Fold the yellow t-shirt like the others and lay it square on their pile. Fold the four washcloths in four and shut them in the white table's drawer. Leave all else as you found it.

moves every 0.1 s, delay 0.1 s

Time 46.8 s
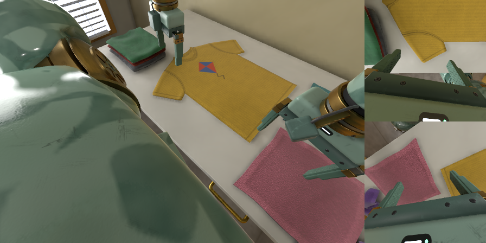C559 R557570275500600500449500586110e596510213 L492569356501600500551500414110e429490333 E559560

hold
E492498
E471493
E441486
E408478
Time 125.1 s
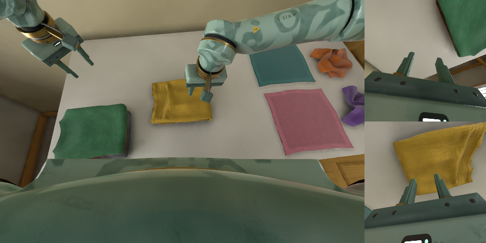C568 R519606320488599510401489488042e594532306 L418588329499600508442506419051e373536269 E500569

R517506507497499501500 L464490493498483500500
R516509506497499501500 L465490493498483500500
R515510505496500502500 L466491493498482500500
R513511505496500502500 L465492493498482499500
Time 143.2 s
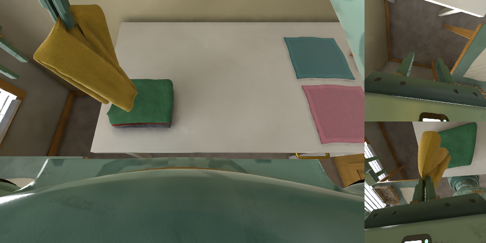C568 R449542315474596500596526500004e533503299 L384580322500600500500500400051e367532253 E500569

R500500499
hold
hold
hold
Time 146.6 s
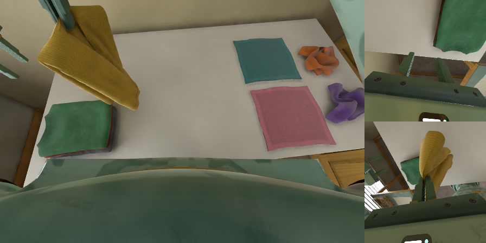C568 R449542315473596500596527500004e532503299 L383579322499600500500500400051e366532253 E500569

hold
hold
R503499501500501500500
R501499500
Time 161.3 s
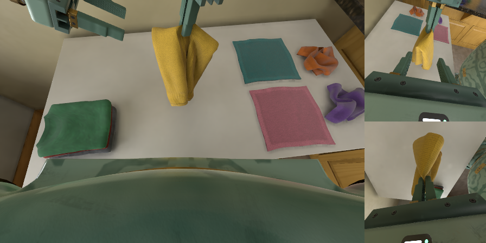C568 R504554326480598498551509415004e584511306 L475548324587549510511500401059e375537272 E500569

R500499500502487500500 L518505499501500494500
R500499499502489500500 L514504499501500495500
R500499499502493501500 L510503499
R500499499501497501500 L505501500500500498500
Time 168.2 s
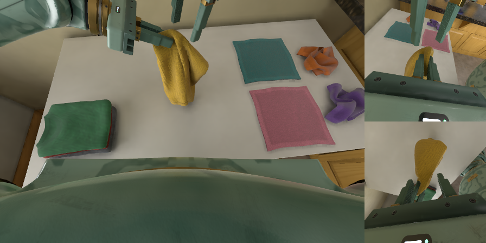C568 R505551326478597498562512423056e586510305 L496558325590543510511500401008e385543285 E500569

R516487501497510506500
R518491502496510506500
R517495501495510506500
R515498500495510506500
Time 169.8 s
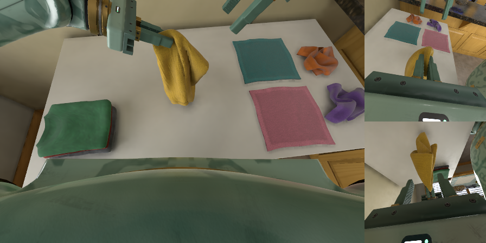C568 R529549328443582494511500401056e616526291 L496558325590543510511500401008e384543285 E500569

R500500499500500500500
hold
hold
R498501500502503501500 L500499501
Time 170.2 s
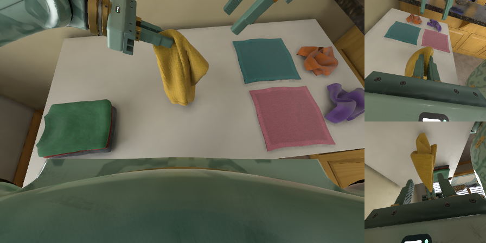C568 R529549328443582494511500401056e616526291 L496558325590543510511500401008e385543285 E500569

R497503500504506501500 L499498504
R496506500506510501500 L499498507
R495508500508512502500 L499497508
R494508499509513502500 L499497509
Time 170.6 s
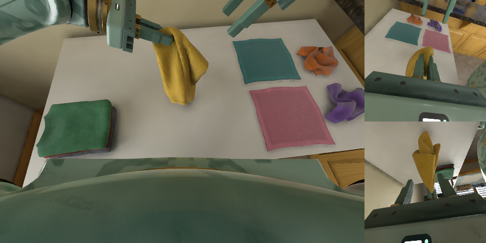C568 R528551328442581505500507400056e619529289 L496558327590543510511500401008e385543286 E500569

R494507499509513502500 L499496509
R494507500508513502500 L499497509
R495508500508513502500 L499497509500500499500
R495508500509513502500 L499497510
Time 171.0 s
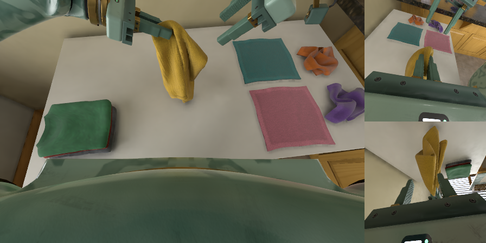C568 R526554329443578527480519404056e622531287 L495557332590543510511500401008e387544287 E500569

R495507499509513502500 L499497509
R495507499508512502500e499510502 L499497509
R495507499508512502500e490535508 L499497509
R495507499509513502500e482553511 L499497510
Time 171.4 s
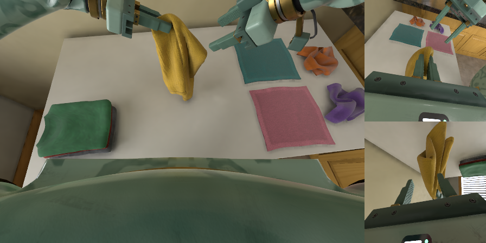C568 R523558329448571547463530412056e620538288 L495556336590542510511500401008e388544289 E500569

R496507500508513502500e478552510 L499497510
R497505500507511502500e482536506 L499497507
R498503500505508501500e488522504 L499498504
L500498502
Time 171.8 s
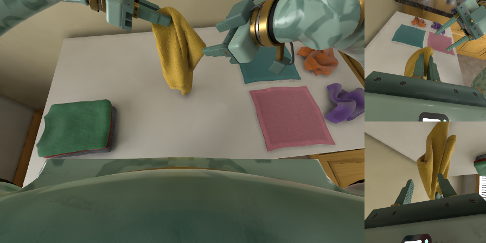C568 R522561328455564562448537423056e613554291 L495555340590542510511500401008e390544290 E500569

R500501500501501500500
hold
hold
R500499499
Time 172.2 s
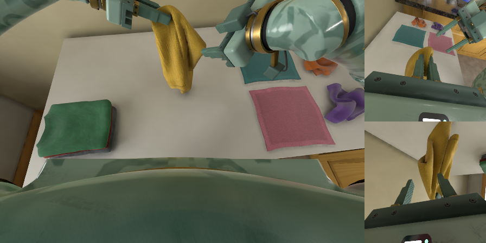C568 R522561329456563564446538425056e612555291 L495555340590542510511500401008e390544290 E500569

hold
L499500499
hold
hold
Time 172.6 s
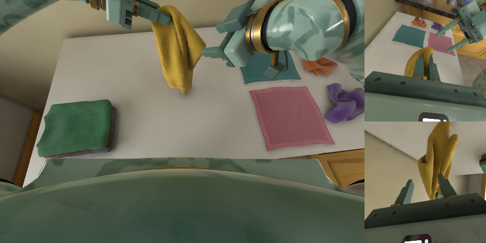C568 R522561329456563564446538425056e612555291 L494555340590542510511500401008e390544290 E500569

hold
hold
hold
hold
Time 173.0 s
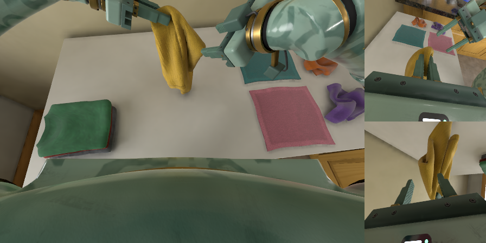C568 R522561329456563564446538425056e612555291 L494555340590542510511500401008e390544290 E500569

hold
hold
hold
hold
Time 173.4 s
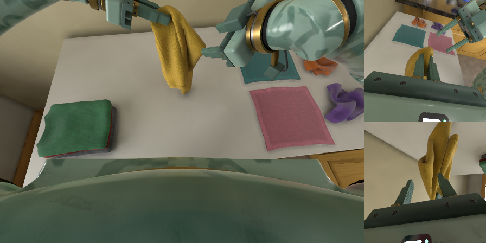C568 R522561329456563564446538425056e612555291 L494555340590542510511500401008e390544290 E500569

hold
hold
R498502502499500500500
R496506505498499500500
R493510508497498500500
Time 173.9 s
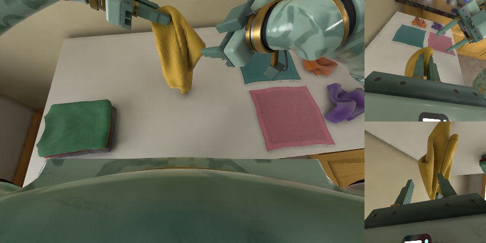C568 R521562329456564563446538425056e612556291 L494555340590542510511500401008e390544290 E500569

R492511510497497500500
R491512510497497500500
R491512511497497501500
R491513511496497501500
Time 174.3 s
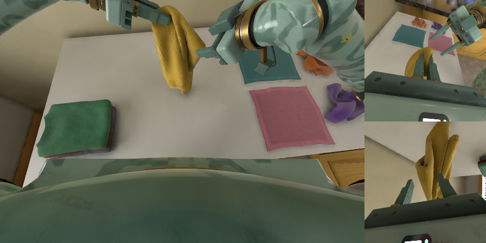C568 R518567334454567558449534421056e609559292 L494555340590542511511500401008e390544290 E500569

R492512510497497500500
R494509508498498500500
R495506505498499500500
R497502502499499500500
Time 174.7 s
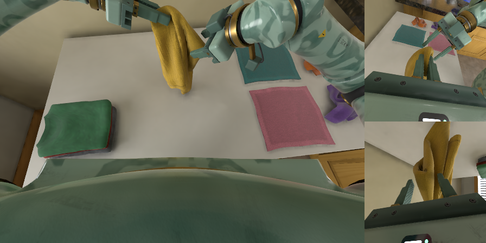C568 R515572338451569553452530418056e606562293 L494555340590542510511500401008e390544290 E500569

hold
hold
R501500499500500500460
R500500500500500500460
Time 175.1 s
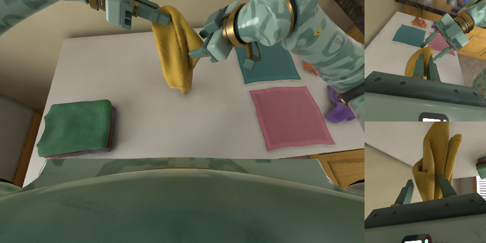C568 R514572338451569553453530417052e606562293 L494555340590542510511500401008e390544290 E500569

R500499500500500500490
R500499499500500500492
R500499499500500500490
R500500499500500500490
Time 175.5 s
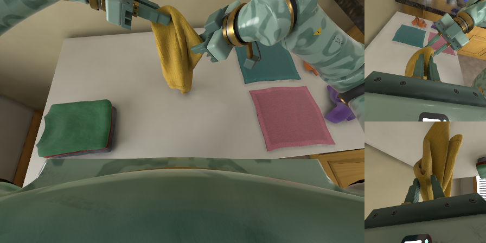C568 R514572338451569553453529417009e606562293 L494555340590542510511500401008e390544290 E500569

R500500500500500500493
R500500500500500500494
R500499499
hold
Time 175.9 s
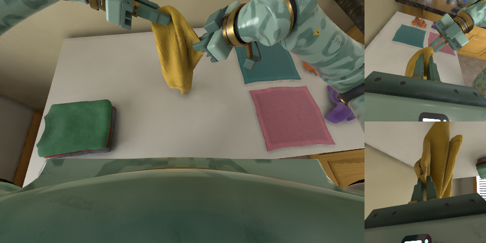C568 R514572339451569552453529417008e606562293 L494555340590542510511500401008e390544290 E500569

hold
hold
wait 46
R501497499499499498500 L499499498500500501500
R503495498498497496500 L499499497499500502500
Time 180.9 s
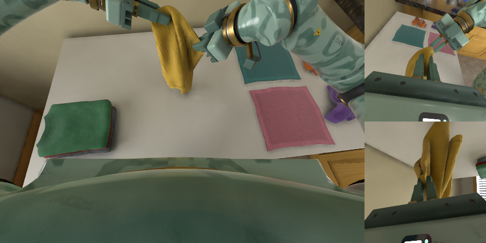C568 R514572338451570552454529416008e606561293 L494555340590543510511500401008e390544290 E500569

R504492496496495493500 L499499496499500503500
R504490496495494491500 L499499495500500504500
R504489496494494491500 L498498495500500505500
R504489496494494491500 L497498495499500505500
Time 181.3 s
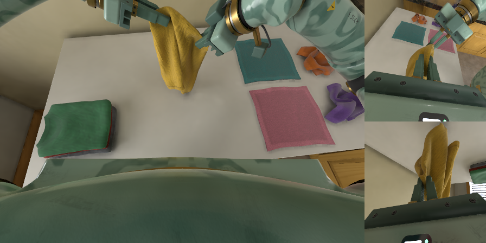C568 R516568337456579543464528411008e605553297 L494555338587548510512500401008e389541290 E500569

R504489495494493491500 L498498495499501505500
R504489496494493490500 L498498494500501505500
R504490496494494490500 L498498494500500505500
R503490496495494491500 L498498494499500505500
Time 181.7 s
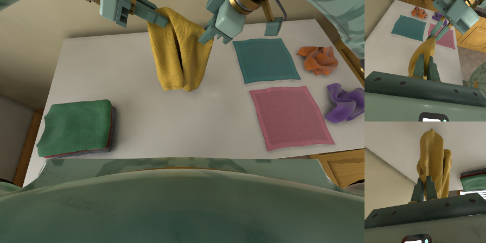C568 R518564335464588531476524406007e602544301 L493554336584554509511500401008e389537290 E500569

R502490497495494491500 L498498494499500505500
R503490497494494491500 L498499494500500505500
R502490496494493491500 L497498494500500506500
R502490496494493490500 L497498494499500506500
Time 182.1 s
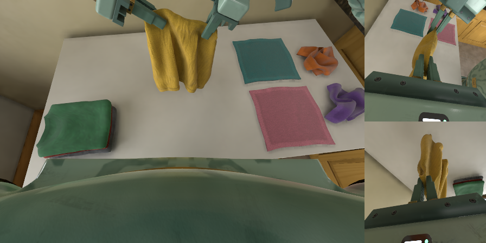C568 R519560334474594521488518402007e598535304 L492554334579560509511500401008e389534291 E500569

R502490497494494490500 L497498493499500506500
R502490497494494491500 L497499493500500506500
R502491497494494491500 L497498493500500506500
R502491497495494491500 L498498493499500506500
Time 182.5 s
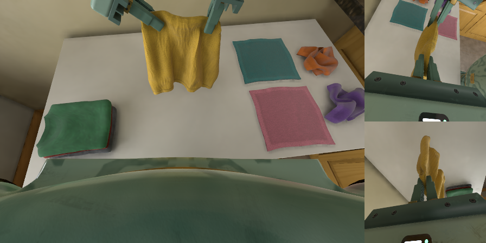C568 R519556333486598510500510401007e592525306 L490553331574567509511500401008e389530291 E500569

R502490497495493491500 L497498493499500507500
R502491497494494491500 L497498494499500506500
R501492498495495492500 L498498494500500505500
R500494498497497495500 L498499496500501503500e501492500
